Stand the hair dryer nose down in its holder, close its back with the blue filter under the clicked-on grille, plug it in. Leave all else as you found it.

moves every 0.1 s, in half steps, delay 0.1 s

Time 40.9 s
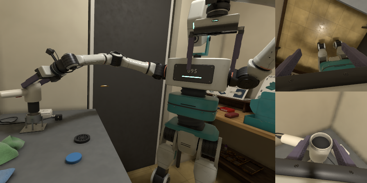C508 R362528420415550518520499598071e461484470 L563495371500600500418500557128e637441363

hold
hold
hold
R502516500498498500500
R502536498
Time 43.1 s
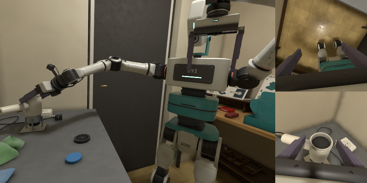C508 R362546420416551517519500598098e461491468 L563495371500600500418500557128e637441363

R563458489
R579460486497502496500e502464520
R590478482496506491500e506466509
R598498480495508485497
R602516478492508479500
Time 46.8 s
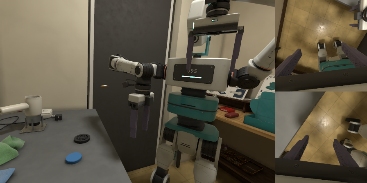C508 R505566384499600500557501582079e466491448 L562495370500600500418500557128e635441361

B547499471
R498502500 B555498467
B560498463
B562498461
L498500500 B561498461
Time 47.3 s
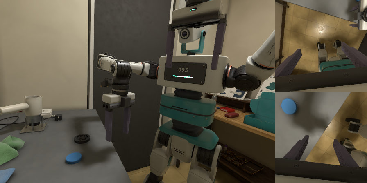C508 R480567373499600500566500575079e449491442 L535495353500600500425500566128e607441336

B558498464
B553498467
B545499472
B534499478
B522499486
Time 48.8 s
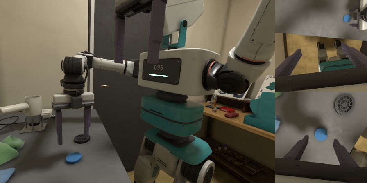C508 R445568364500600500577500564079e425492436 L496495335500600500437500577128e564441307

R500552498
R500548500
R498542500500498500497
R500534500
R500526500
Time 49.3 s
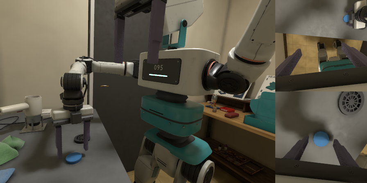C508 R444581364500600500577500564079e425499434 L496495335500600500437500577128e564441307

R500516500
hold
R500500500
R500498500500500500476
hold
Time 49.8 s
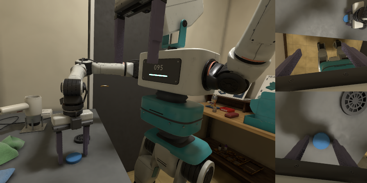C508 R444585364500600500577500564076e425500434 L496495335500600500437500577128e564441307

R500500500
hold
hold
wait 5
R500474500
R496446503
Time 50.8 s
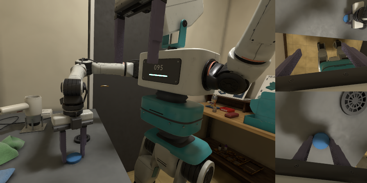C508 R444585364500600501577500564053e425500434 L496495335500600500437500577128e564441307

R484426511
R466418524
R446428538
R430444549e496472566
R420454555e498480567
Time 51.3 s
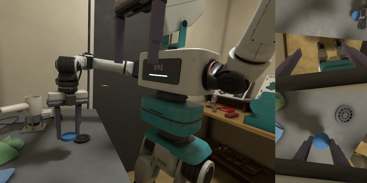C508 R437567369500600500577500564053e424492443 L496495335500600500437500577128e564441307

R419456555e501484561
R420456555
R420456555
R420456555500502500500
R419456555
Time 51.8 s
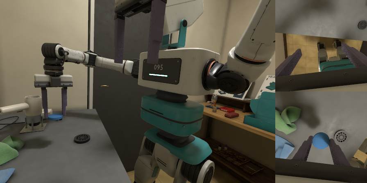C508 R413553386500600500577500564053e425488459 L496495335500600500437500577128e564440307

R419454555
R420454555
R420456555
R419458555
R417462558
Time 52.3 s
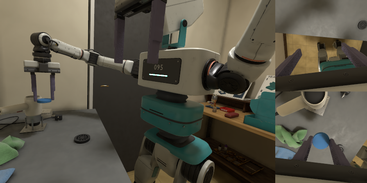C508 R391540402501600499577500564053e426486466 L496495335500600500437500577128e564440307

R417470558e503484495
R417484556
R420494553
R437506544
R456512528
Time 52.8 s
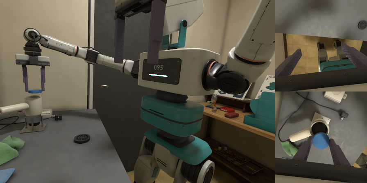C508 R369535418501600499577500564053e426483463 L496495335500600500437500577128e564441307

R478508512
R492502503
hold
hold
R498512498500500502500
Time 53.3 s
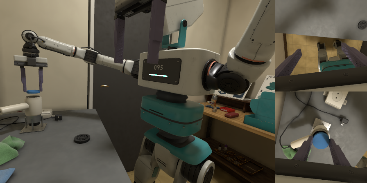C508 R365536420500600500577500564053e426484461 L496495335500600500437500577128e564441307

R497522496
R499524496
R500520498502500500500
R500516498
R500514498
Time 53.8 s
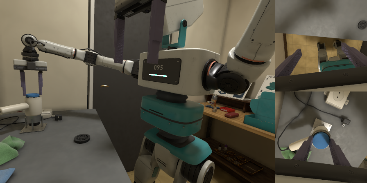C508 R364541420500600501577500564053e425485461 L496495335500600500437500577128e564441307

R500508500
R500502502500500500523
hold
R500500500
hold
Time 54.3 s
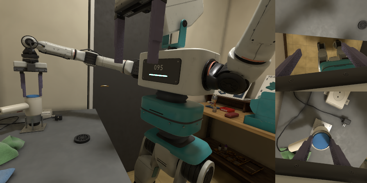C508 R364542420500600501577500564064e425486462 L496495335500600500437500577128e564441307

hold
hold
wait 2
R506478499500500500509
R519460494500500500513
R550470487
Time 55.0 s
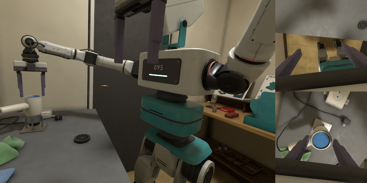C508 R364542420500600501577499564076e425486462 L496495335500600500437500577128e564441307

R582490479500500500517
R595502475
R599508474500500498518
R597522474
R593538475e507510527
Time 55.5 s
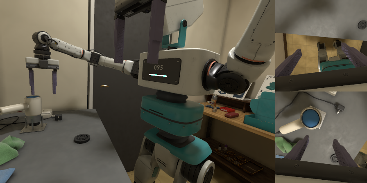C508 R385538414499600501577500564076e428486473 L496495335500600500437500577128e564441307

R589548476498500498500e506512523
R587554476e506512519
R585556477
R585556477
R585556477
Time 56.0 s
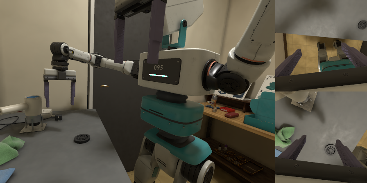C508 R410550407498600501577501564094e430489479 L496495335500600500437500577128e564441307

R583556477
R581554477
R576550480
R560538485
R543526488498498498500
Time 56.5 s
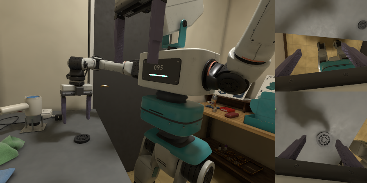C508 R432565400499600501577501564094e428493475 L496495335500600500437500577128e564441307

R521512494
R506504499500500498500
hold
hold
R500524500
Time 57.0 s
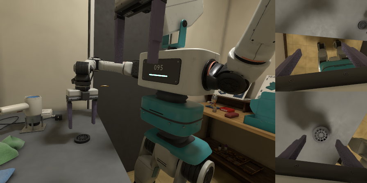C508 R438569399500600500577500564094e427494473 L496495335500600500437500577128e564441307

R500550500500500498497e498514498
R498560500e499514492
R498558500
R500550500
R500538500
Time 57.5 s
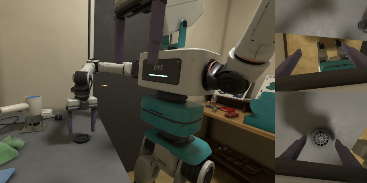C508 R438581399501600500577499564091e427498471 L496495335500600500437500577128e564441307

R500520500
R500506500
hold
R500500502500500500460
R500500500500500500460
R500500500500500500460
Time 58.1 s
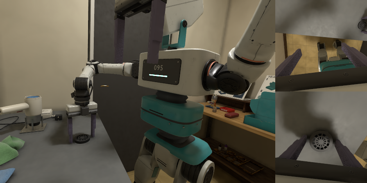C508 R438586399501600500577500564091e426500471 L496495335500600500437500577128e564441307

hold
R500500500500500500460
R500500500500500500490
R500500500500500500490
R500500500500500500490
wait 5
R500476500
R498450500
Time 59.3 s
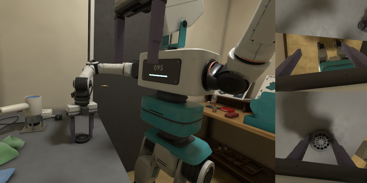C508 R438586399501600500577500564070e426500471 L496495335500600500437500577128e564441307

R489428504500500502500
R473418507502500502500
R452424513507500503500
R430434519507500505500
R420440520507500507500e505472505
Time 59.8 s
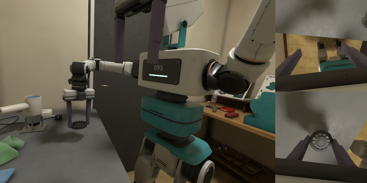C508 R431568401499600501577500564070e428494474 L496495335500600500437500577128e564441307

R418442521507500507500
R416444521509500506500
R417446523509500506500
R416444521508500509500
R416444521508500509500
